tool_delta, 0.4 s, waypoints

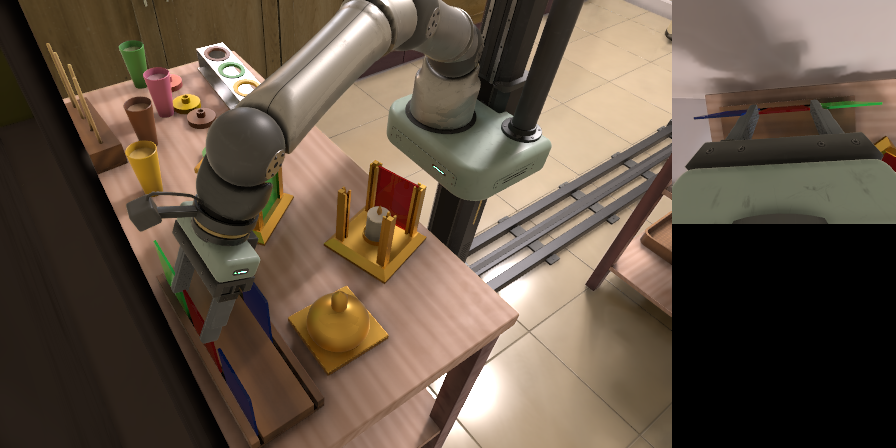R -153 516 343, -33 91 -23, -57 0 82, 75. Camera 632, 2 73 68, 100 -3 0

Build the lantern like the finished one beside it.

R506500473500500499494
